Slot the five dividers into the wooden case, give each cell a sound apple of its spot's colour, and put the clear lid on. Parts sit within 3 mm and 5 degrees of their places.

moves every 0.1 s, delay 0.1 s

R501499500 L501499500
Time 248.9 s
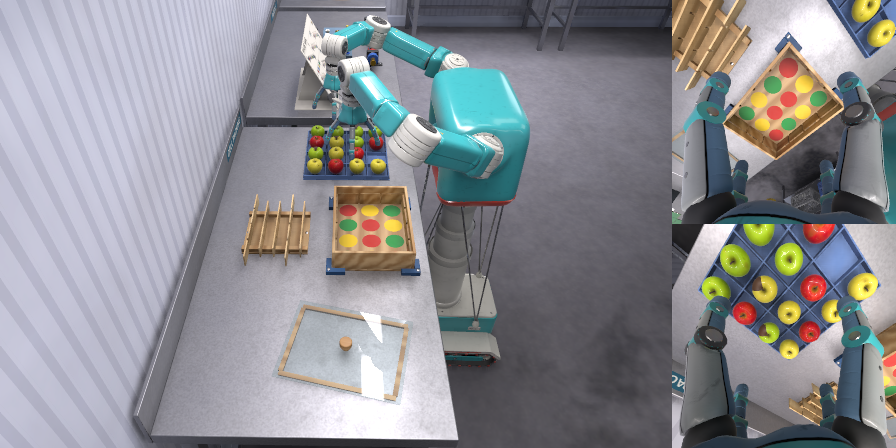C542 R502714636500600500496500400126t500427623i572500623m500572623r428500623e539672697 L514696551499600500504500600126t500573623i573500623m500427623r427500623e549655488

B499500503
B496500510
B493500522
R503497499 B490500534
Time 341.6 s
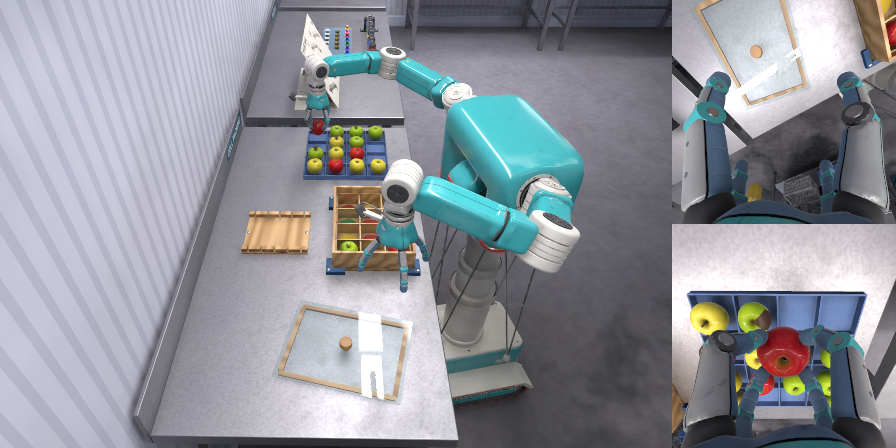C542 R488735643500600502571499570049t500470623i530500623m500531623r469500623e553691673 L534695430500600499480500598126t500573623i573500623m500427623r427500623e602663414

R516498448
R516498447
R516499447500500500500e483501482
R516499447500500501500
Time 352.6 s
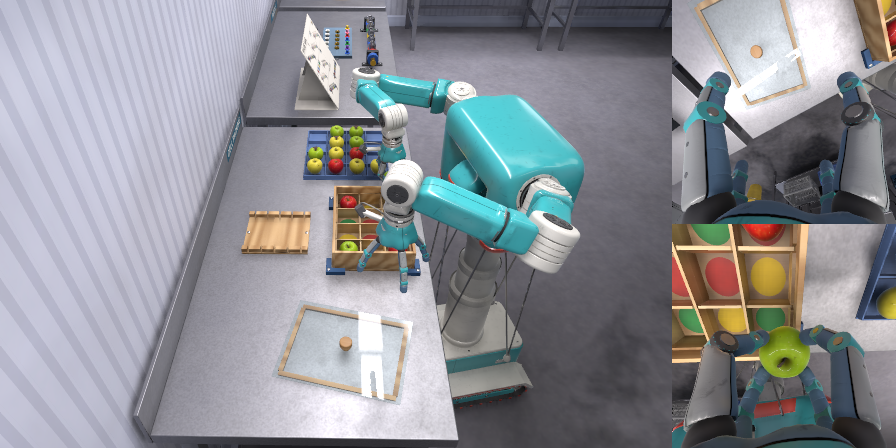C542 R547736561505600506571493570047t500471623i530500623m500531623r470500623e527690630 L534695430500600500480500598126t500573623i573500623m500427623r427500623e602663414

R503517492
hold
hold
hold
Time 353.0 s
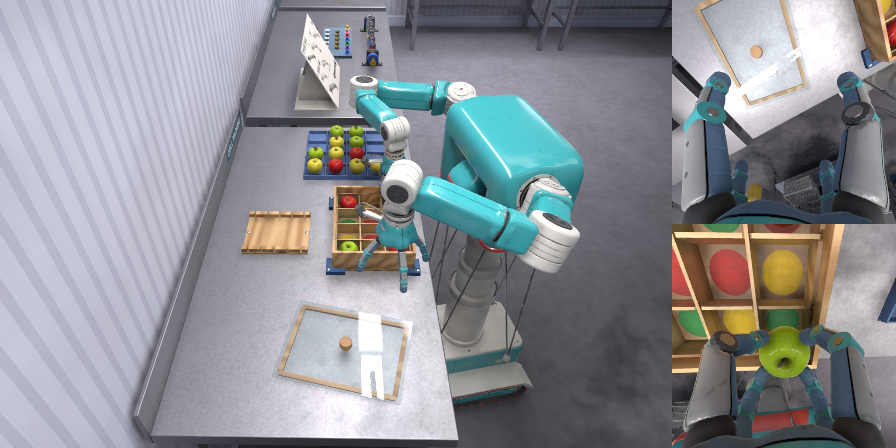C542 R548743557505600505571493570047t500471623i530500623m500531623r470500623e526694624 L534695430500600500480500598126t500573623i573500623m500427623r427500623e602663414

hold
hold
R500510499501500500500
R500521499502500500500
R500524499
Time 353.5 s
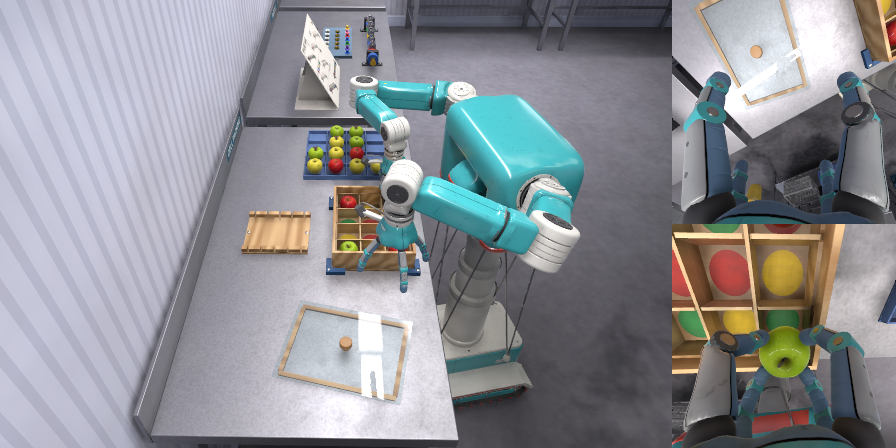C542 R548746557505600506571492570047t500471623i530500623m500531623r470500623e526697623 L534695430500600500480500598126t500573623i573500623m500427623r427500623e602663414

R500521500
R501515500
R501509500
R501503500
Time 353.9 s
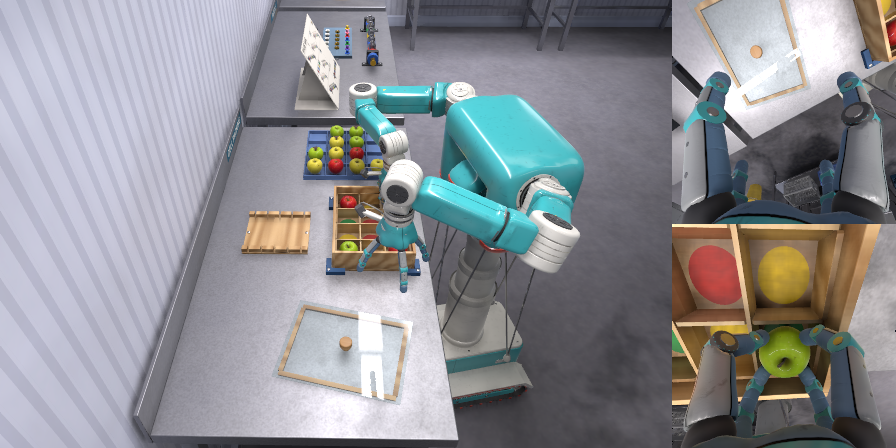C542 R548754557505600507571492570047t500471623i530500623m500531623r470500623e526701623 L534695430500600500480500598126t500573623i573500623m500427623r427500623e602663414

hold
hold
R501502500
R501505501t500511496i484501494m500483494r516501494
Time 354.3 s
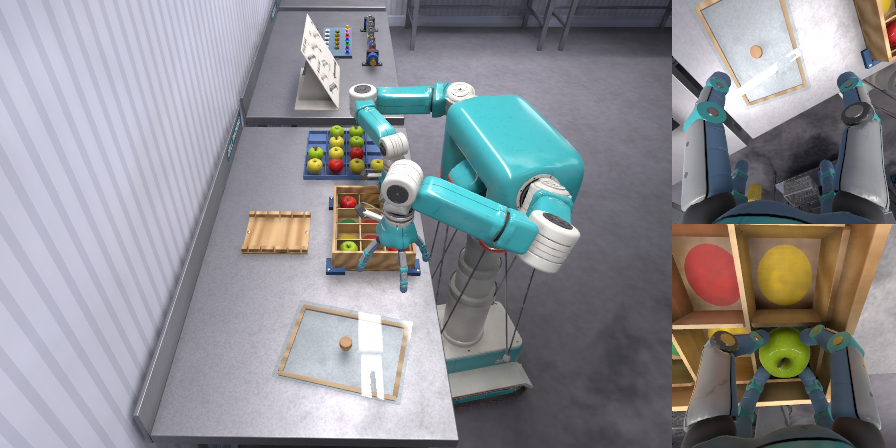C542 R548756557505600507571492570047t500471623i530500623m500531623r470500623e526702623 L534695430500600500480500598126t500573623i573500623m500427623r427500623e602663414

Rt500504499i494500499m500494499r506500499
R501500500t500499500i501500500m500501500r499500500
Rt500498500i502500500m500502500r498500500
R501499500
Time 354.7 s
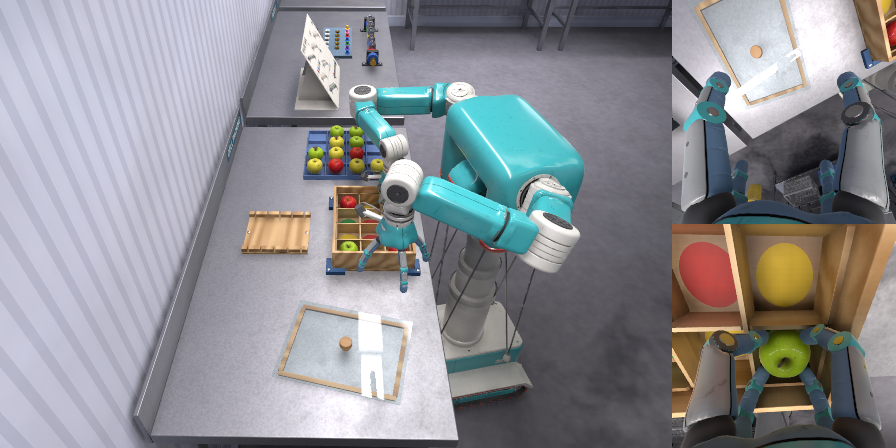C542 R548757557505600507571492570051t500469623i531500623m500533623r468500623e526703623 L534695430500600500480500598126t500573623i573500623m500427623r427500623e602663414

hold
Rt500498500i501500500m500501500r498500500
R501498500r498500500
R501495500t500499500i501500500
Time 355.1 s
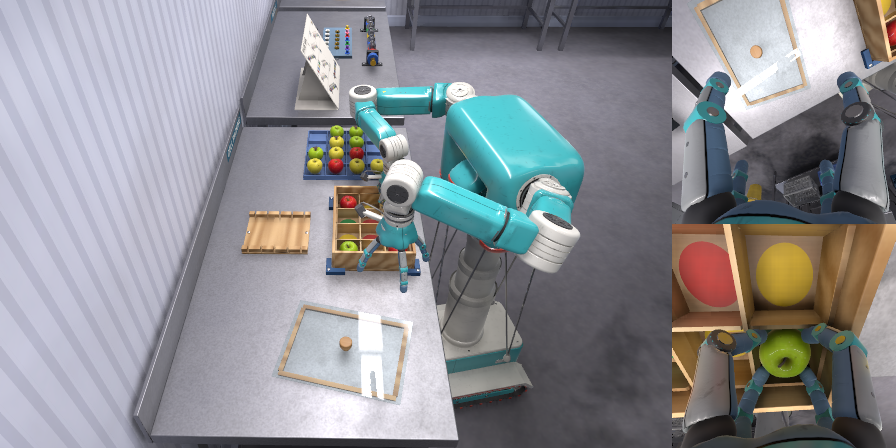C542 R548757557505600507571492570054t500468623i533500623m500534623r468500623e526703623 L534695430500600500480500598126t500573623i573500623m500427623r427500623e602663414

R500486499r498500500
R500478499i501500500m500499500r499500500
R499470502t500499500
R496466508t500496500i504500500m500502500r497500500
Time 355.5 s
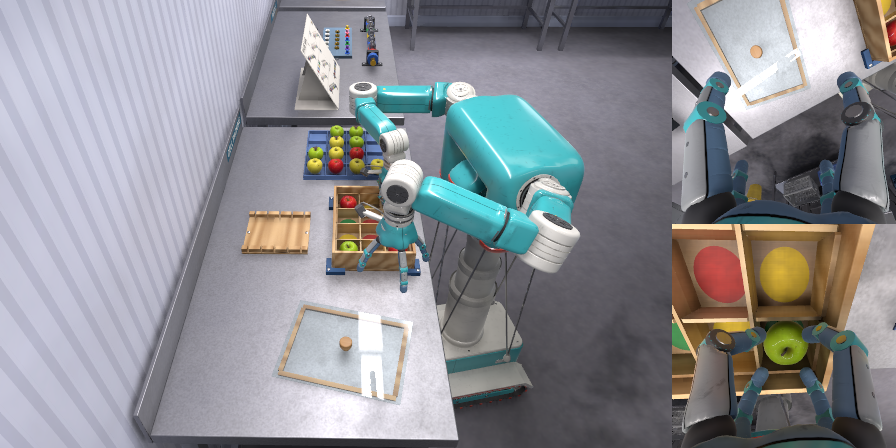C542 R548748557505600507571492570054t500467623i534500623m500534623r466500623e526698623 L534695430500600500480500598126t500573623i573500623m500427623r427500623e602663414

R488471522m500503500
R480480537499499501500
R475489546
R474496548499500501500
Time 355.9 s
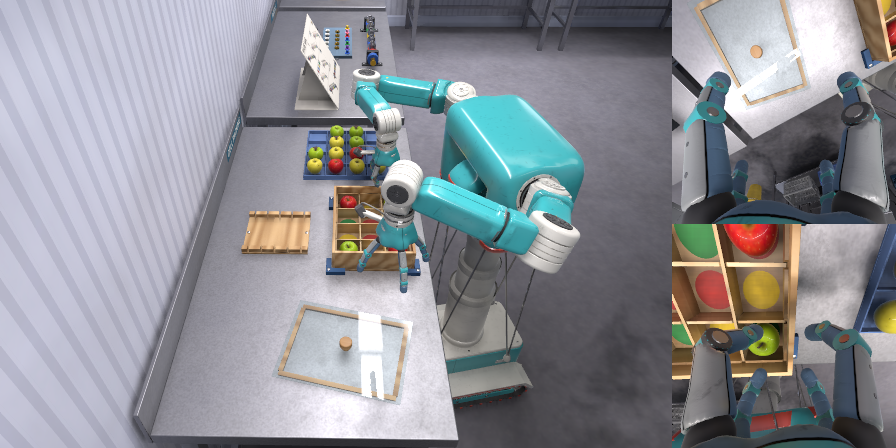C542 R540739571504600506571493570061t500463623i537500623m500537623r463500623e530693640 L534695430500600500480500598126t500573623i573500623m500427623r427500623e602663414

R474498548499500501500
R474499548499500502500
R473499548
R473499547499500501500
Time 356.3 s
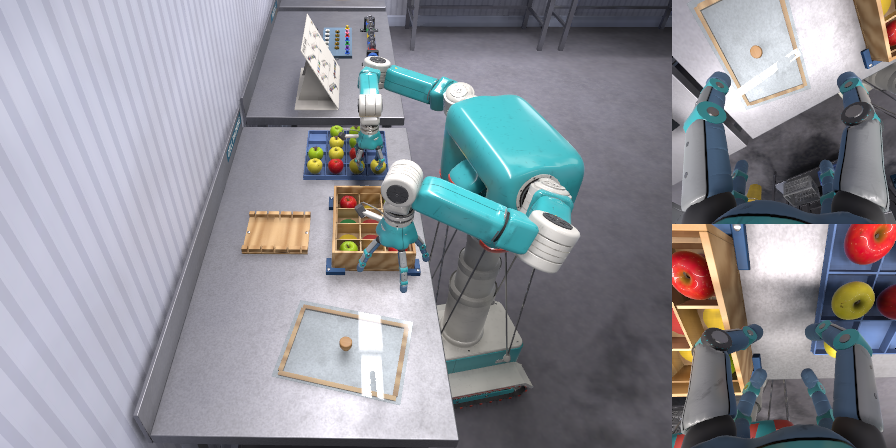C542 R528739592503600504571495570061t500463623i537500623m500537623r463500623e541692661 L534695430500600500480500598126t500573623i573500623m500427623r427500623e602663414

R473498547499500501500
R474499548499500501500
R474499548499500502500
R473499548499500502500e524492519
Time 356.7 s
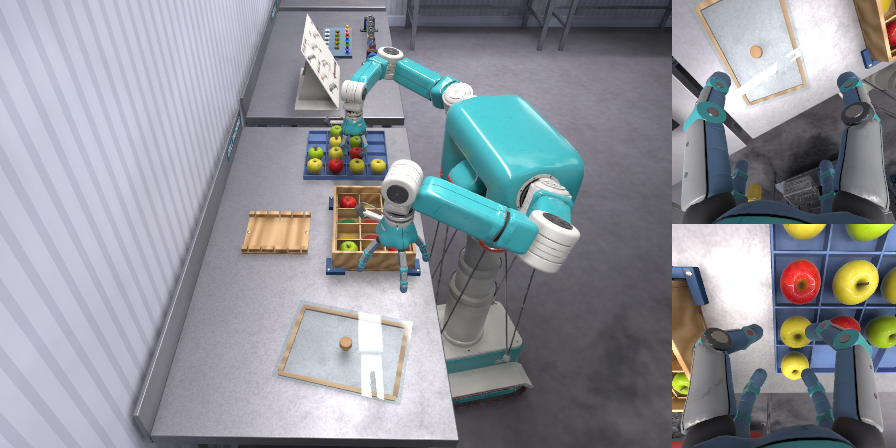C542 R517739610502600502571497570061t500463623i537500623m500537623r463500623e550690671 L534695430500600500480500598126t500573623i573500623m500427623r427500623e602663414

R473502547499500501500e519494514
R476508544499500501500e515499511
R483519531e509504507
R491526517
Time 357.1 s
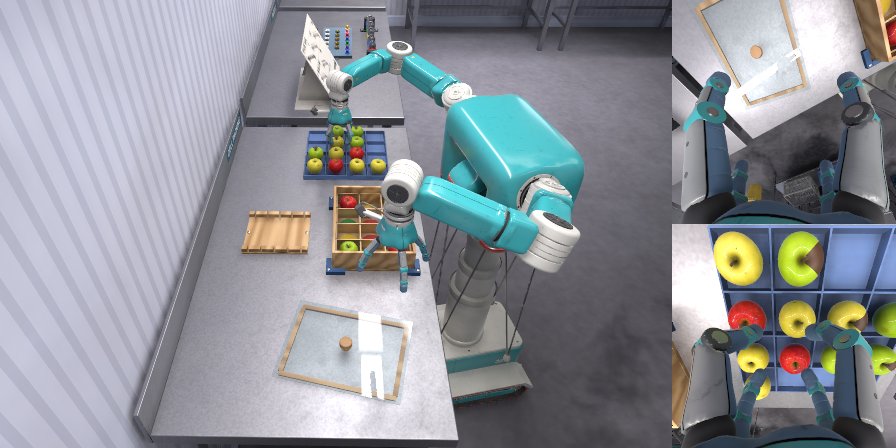C542 R506742630501600500572499570061t500463623i537500623m500537623r463500623e559688678 L534695430500600500480500598126t500573623i573500623m500427623r427500623e602663414

R497517506
R500505501
hold
hold
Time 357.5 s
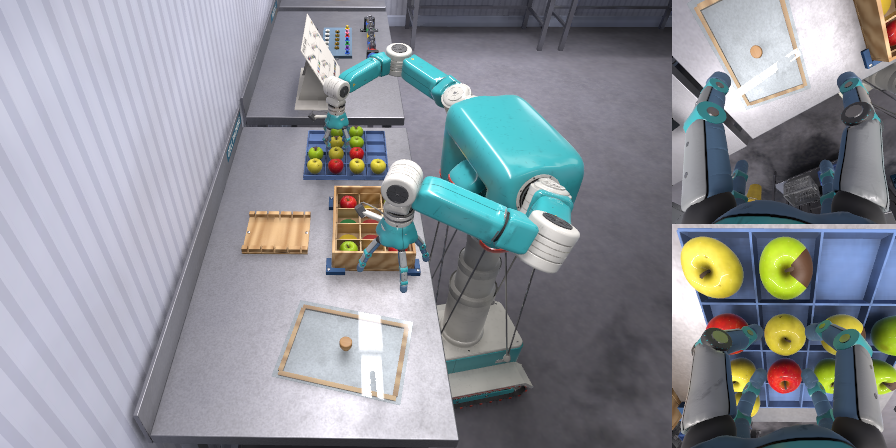C542 R504749632501600500571499570061t500463623i537500623m500537623r463500623e560690678 L534695430500600500480500598126t500573623i573500623m500427623r427500623e602663414

R499508500500500501500
R498516501
R499518501
R500516501501500500500
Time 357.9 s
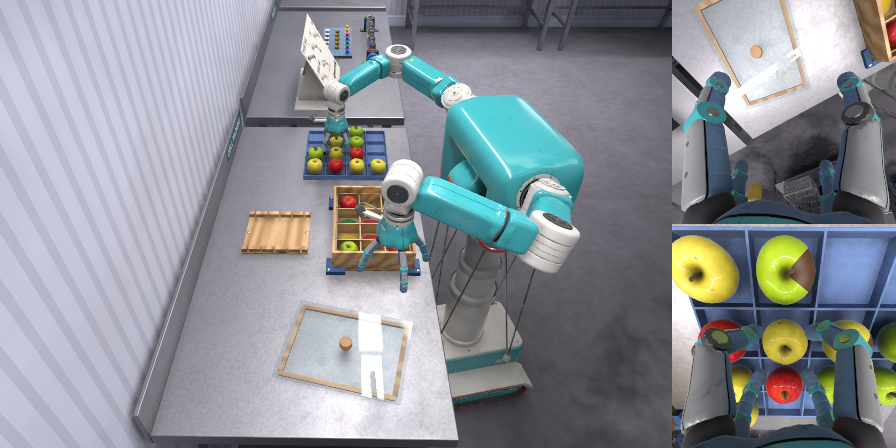C542 R504754633500600500571500570061t500463623i537500623m500537623r463500623e559692678 L534695430500600500480500598126t500573623i573500623m500427623r427500623e602663414

R500510500
R500504500
R501501500
hold
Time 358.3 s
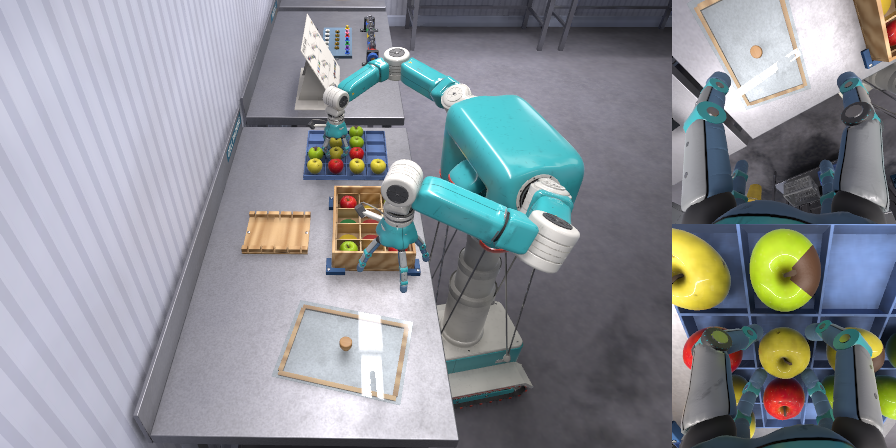C542 R503758633500600501571499570061t500463623i537500623m500537623r463500623e558694678 L534695430500600500480500598126t500573623i573500623m500427623r427500623e602663414

hold
Rt500504500i496500500m500496500r504500500
Rt500508500i492500500m500492500r508500500
Rt500504499i493500499m500493499r506500499
Rt500502500i497500500m500497500r502500500
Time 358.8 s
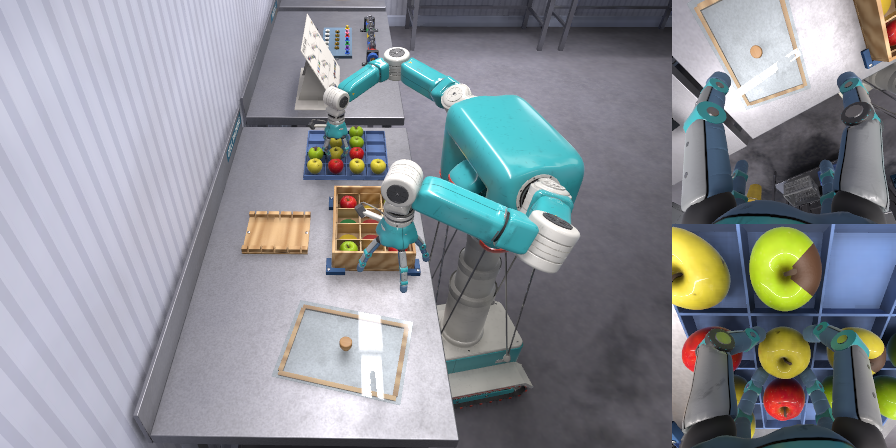C542 R503758633500600501571499570052t500468623i533500623m500533623r467500623e558694678 L534695430500600500480500598126t500573623i573500623m500427623r427500623e602663414

Rt500502500i498500500m500497500r502500500
Rt500508498i489500497m500489497r511500497
Rt500514496i481500493m500480493r519500494
Rt500516494i478500491m500477491r522500491
R500497500i479500492r521500492
R501487500t500514495
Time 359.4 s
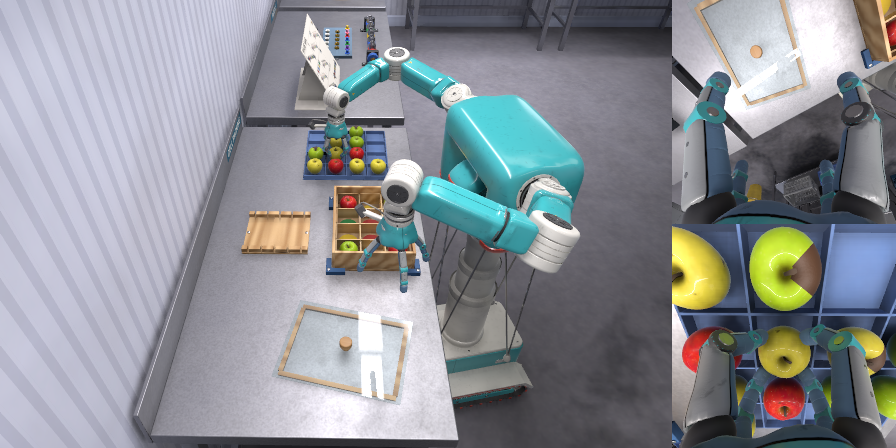C542 R503758633500600501571499570048t500470622i530500622m500531623r470500622e558694678 L534695430500600500480500598126t500573623i573500623m500427623r427500623e602663414

R501474500r519500493
R502459498
R503451493
R505455480
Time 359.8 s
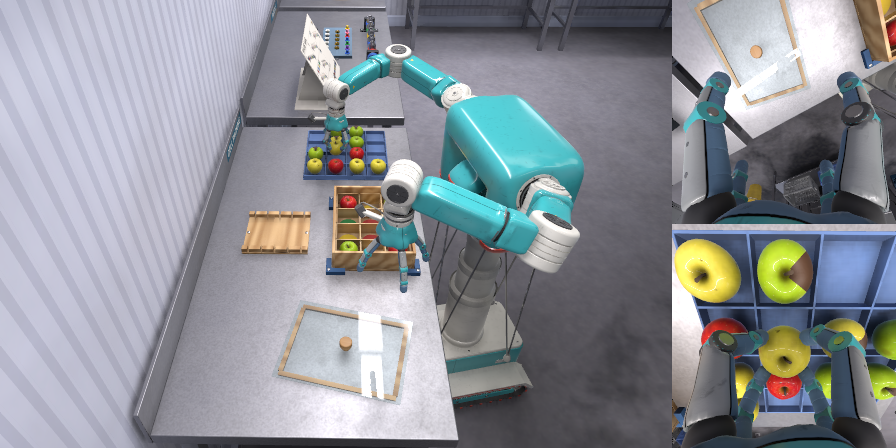C542 R504748632500600501571499570047t500470622i530500622m500531623r470500622e559690678 L534695430500600500480500598126t500573623i573500623m500427623r427500623e602663414

R507466466499500500500
R510481454
R511492449
R511497447499500500500e473503475
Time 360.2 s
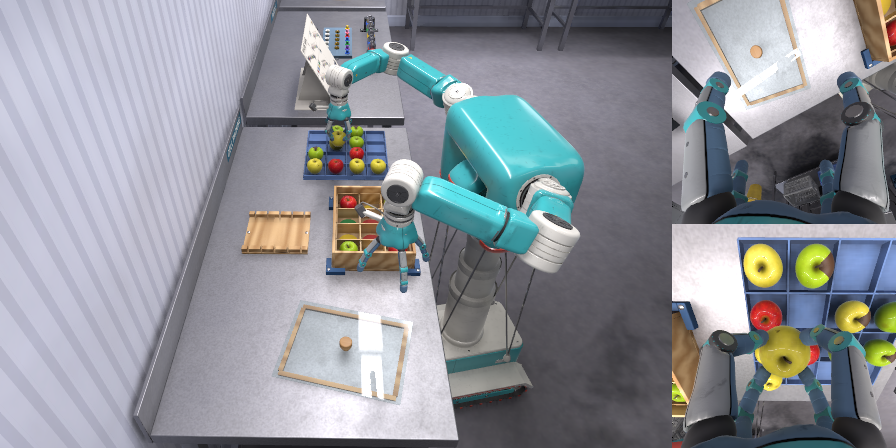C542 R506734619499600500571500570047t500470622i530500622m500531623r470500622e553688673 L534695430500600499480500598126t500573623i573500623m500427623r427500623e602663414

R512498447
R512498447499500499500
R512499448
R511499448499500500500
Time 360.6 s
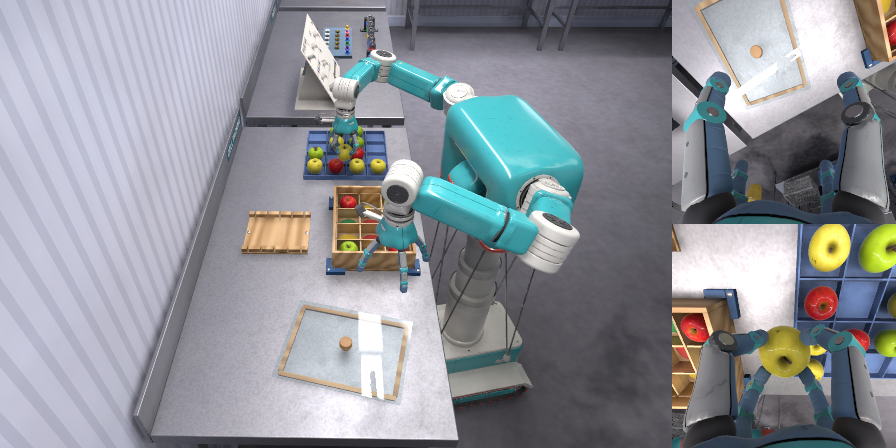C542 R512733593500600500571500570047t500470622i530500622m500531623r470500622e539690657 L534695430500600500480500598126t500573623i573500623m500427623r427500623e602663414

R511499447498500500500
R511498447
R512498448
R512498448499500500500
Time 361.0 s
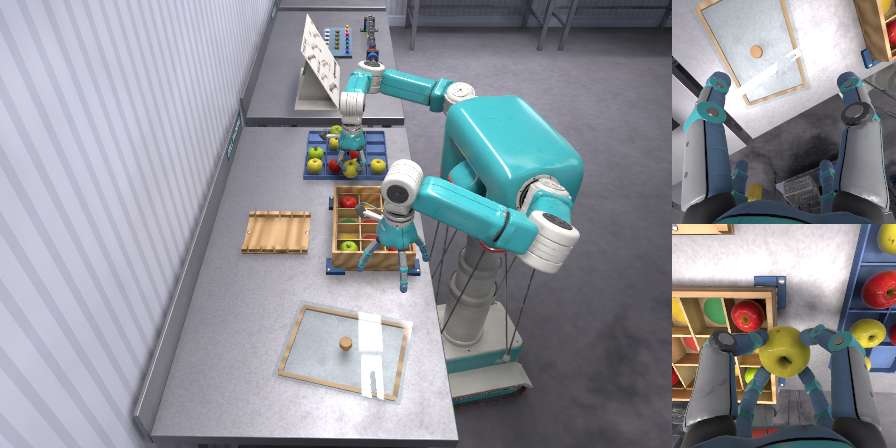C542 R516733572500600498571501570047t500470622i530500622m500531623r470500622e531691643 L534695430500600499480500598126t500573623i573500623m500427623r427500623e602663414

R511498447
R511499448
R512499448499500500500
R512498448498500500500
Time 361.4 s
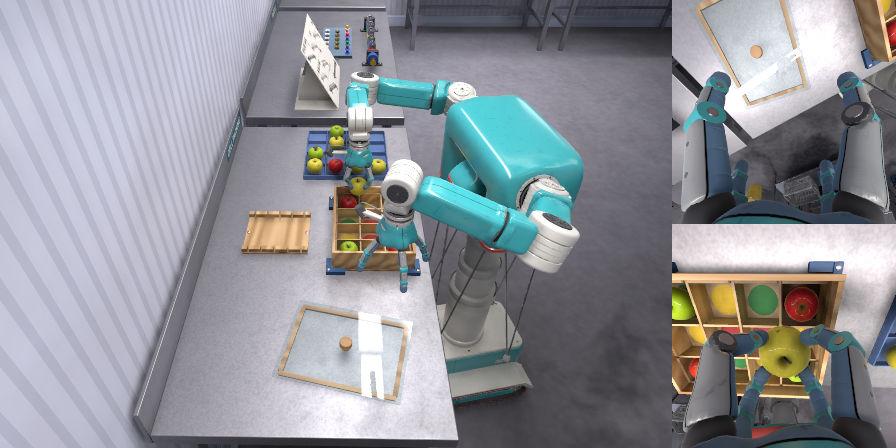C542 R521733549500600498572502570047t500470622i530500622m500531623r470500622e526691622 L534695430500600499480500598126t500573623i573500623m500427623r427500623e602663414

R511498448
R511498447
R512499447
R512502448498500500500
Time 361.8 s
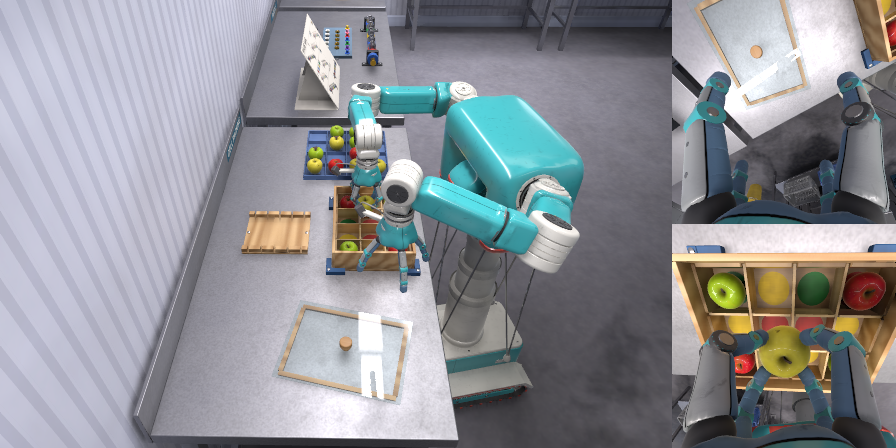C542 R526733523500600496572503570047t500470622i530500622m500531623r470500622e528689594 L534695430500600499480500598126t500573623i573500623m500427623r427500623e602663414

R511507452
R507517466
R504523481
R502516493
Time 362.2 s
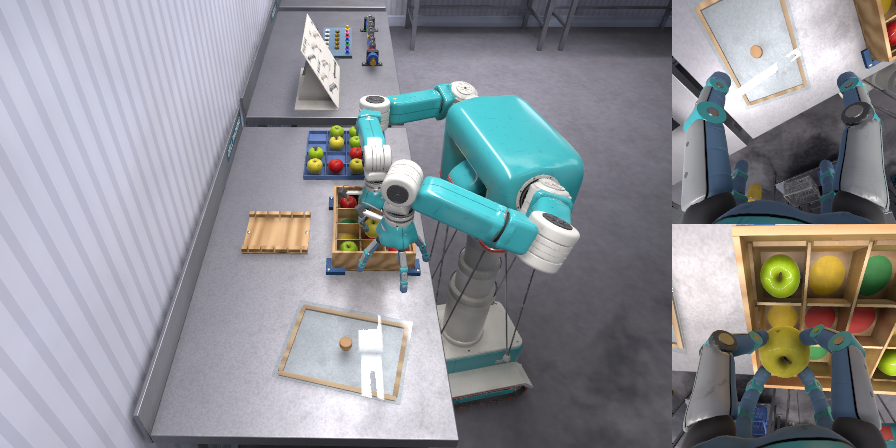C542 R530738506500600495572503570047t500470622i530500622m500531623r470500622e533691581 L534695430500600500480500598126t500573623i573500623m500427623r427500623e602663414

hold
hold
hold
hold
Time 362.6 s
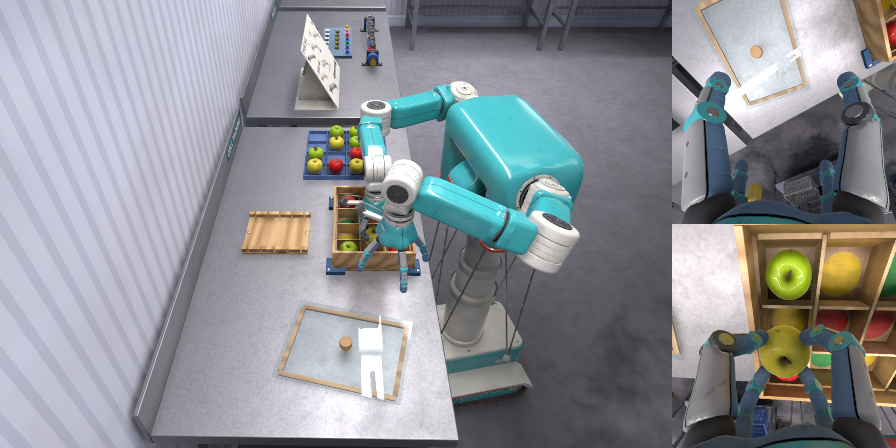C542 R530742504500600495572504570047t500470622i530500622m500531623r470500622e534693579 L534695430500600500480500598126t500573623i573500623m500427623r427500623e602663414

hold
R501512501501499501500
R500524502502499501500
R500527502
R500523501
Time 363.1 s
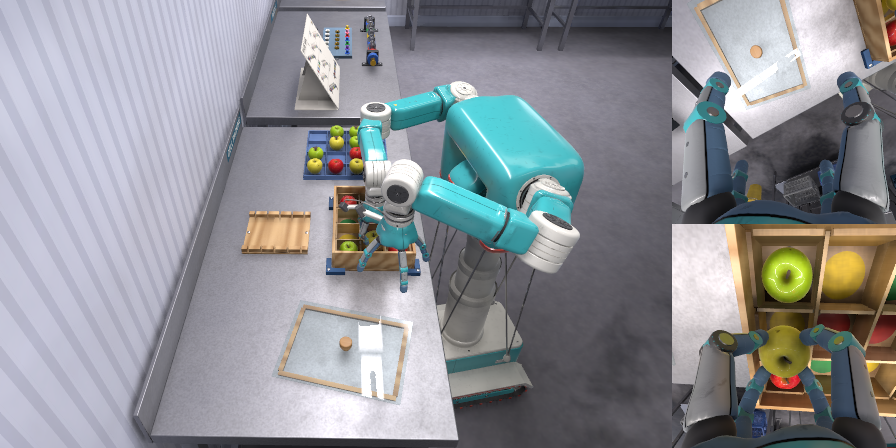C542 R530748505500600496571503570047t500470622i530500622m500531623r470500622e534696579 L534695430500600500480500598126t500573623i573500623m500427623r427500623e602663414

R502515500500500501500
R501508500
R501503500
hold
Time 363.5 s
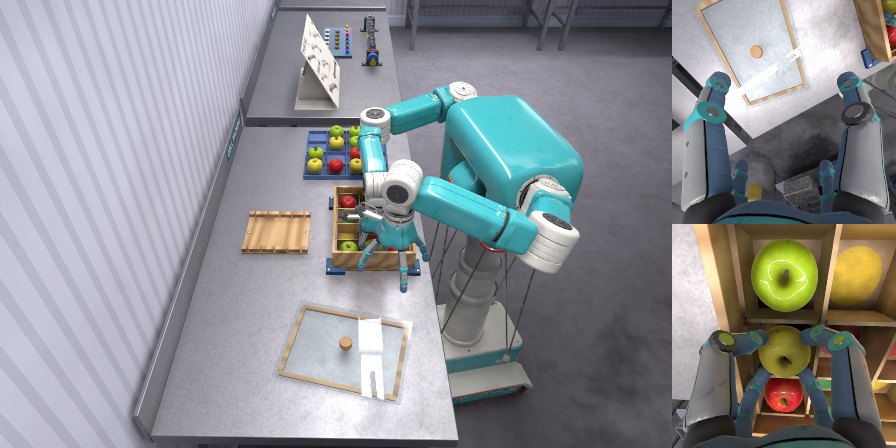C542 R530755505499600496571503570047t500470622i530500622m500531623r470500622e534700579 L534695430500600500480500598126t500573623i573500623m500427623r427500623e602663414

Ri479501492m501478491r518501494
Ri479501492m501478491r518501494
Ri479501492m501478491r518501494
R500500501i480501493m501478492r519501494
R500503501t500510497i484501495m501483495r514501496
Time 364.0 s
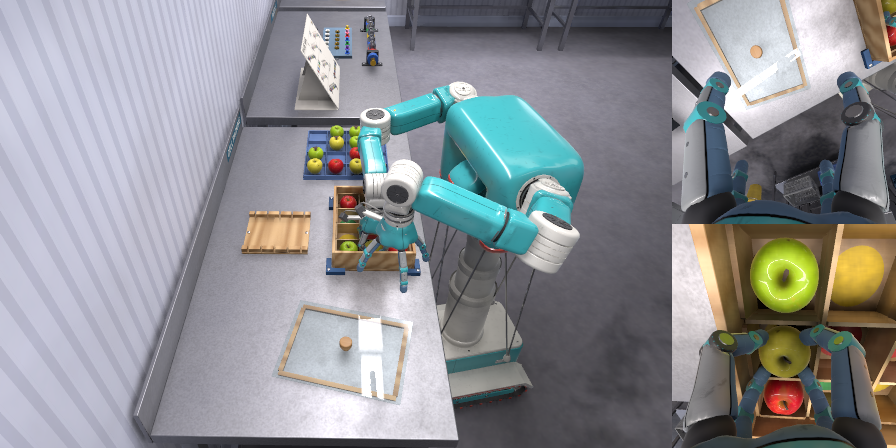C542 R530756505499600496571503570047t500470622i530500622m500531623r470500622e534700579 L534695430500600500480500598126t500573623i573500623m500427623r427500623e602663414

Rt500504499i494500499m500494499r505500499
Rt500499500i501500500m500501500r499500500
R502498500t500498500i502500500m500502500r498500500
R501495500t500498500
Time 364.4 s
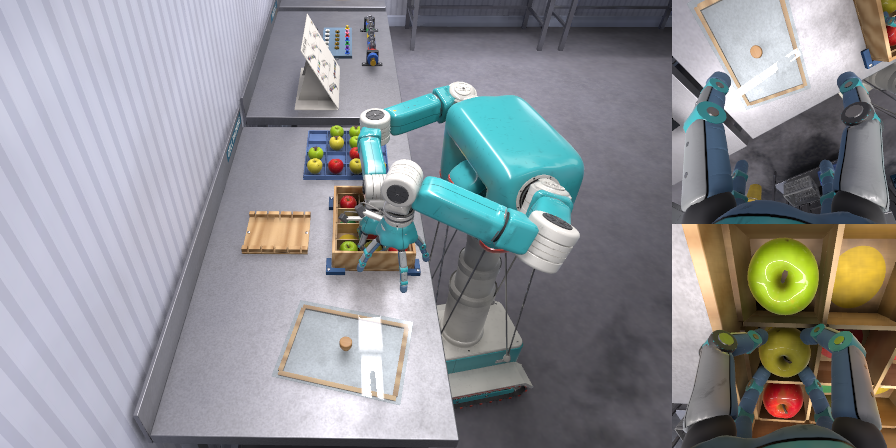C542 R530757505499600496571504570051t500469623i532500623m500533623r468500623e534701579 L534695430500600500480500598126t500573623i573500623m500427623r427500623e602663414

R501486500
R501478501t500499500i501500500r499500500
R500471504t500499500m500501500r498500500
R498468509t500499500i502500500
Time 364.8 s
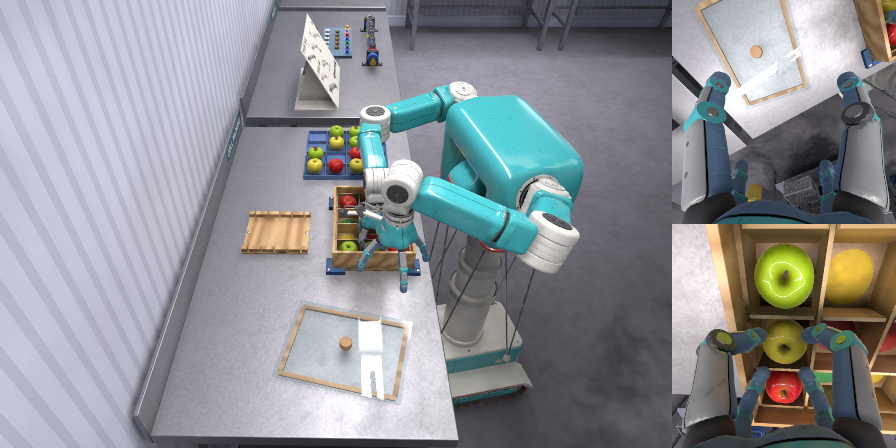C542 R530749506499600496571504570053t500467623i533500623m500533623r468500623e533696580 L534695430500600500480500598126t500573623i573500623m500427623r427500623e602663414

R492472522t500499500
R486479537t500496500i504500500m500504500r496500500
R482488546
R480496549501500499500m500503500
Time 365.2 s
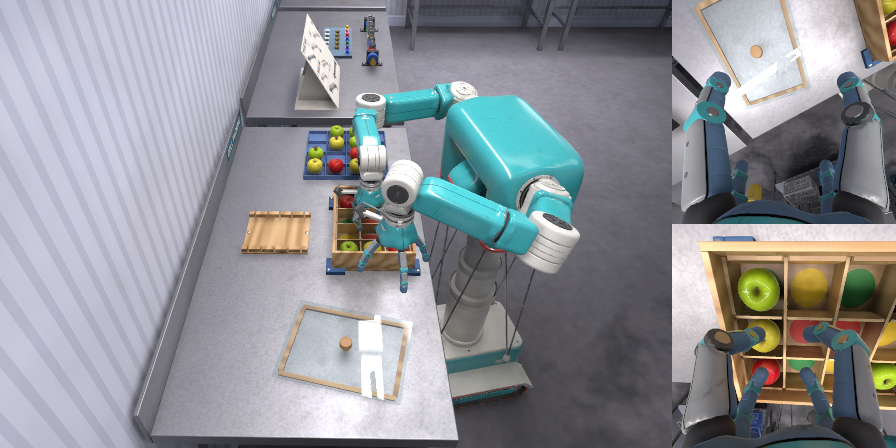C542 R524740519499600496571504570059t500464623i536500623m500536623r464500623e528692593 L534695430500600500480500598126t500573623i573500623m500427623r427500623e602663414

R480499549
R481499549501500500500
R481498549
R481498548
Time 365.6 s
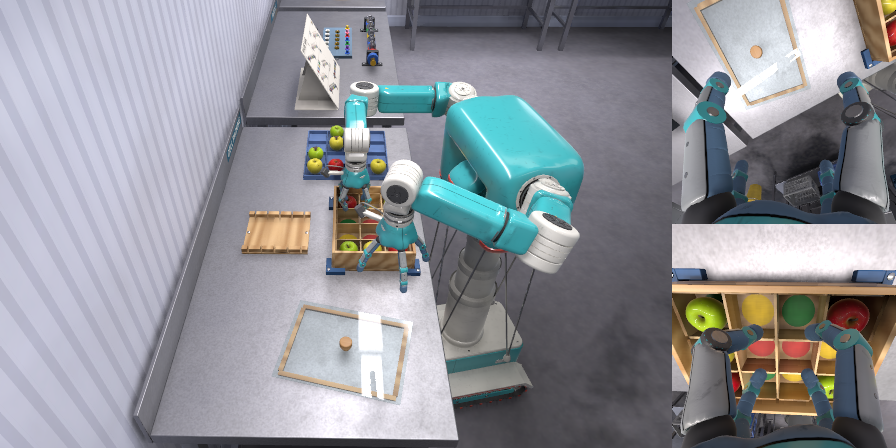C542 R516740538499600497571503570061t500463623i537500623m500537623r463500623e526692609 L534695430500600500480500598126t500573623i573500623m500427623r427500623e602663414

R481499548501500500500
R481499549
R481499549
R480498549
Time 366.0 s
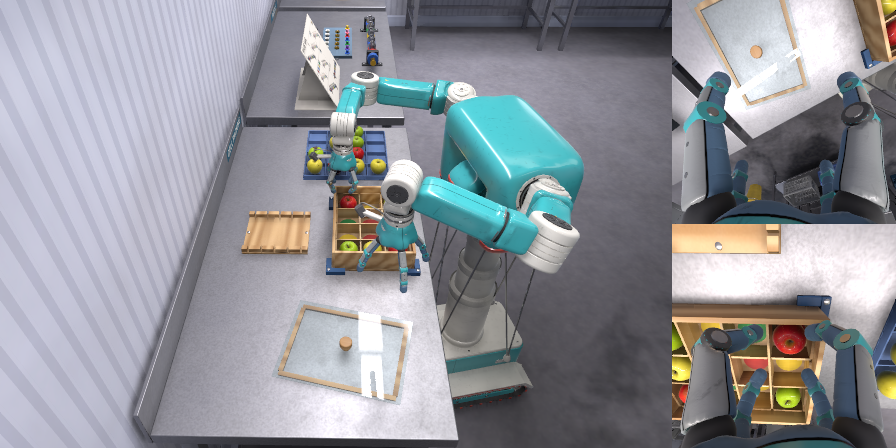C542 R507740560499600498571502570061t500463623i537500623m500537623r463500623e527693628 L534695430500600500480500598126t500573623i573500623m500427623r427500623e602663414

R480498549501500500500
R481499548
R481499548
R481499549
